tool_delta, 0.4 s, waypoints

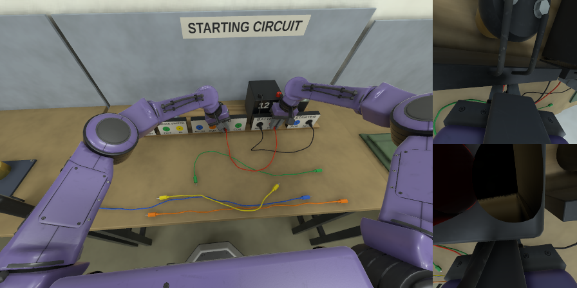R 270 544 522, -11 99 9, 99 10 7, 13. L 42 545 506, 38 91 13, 92 -39 6, 13. Base. Head -5 53. Camera 1487, 0 80 61, 100 0 0

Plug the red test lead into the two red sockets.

R499500500500500500511 L499499500500500499511 B500500500 E500500
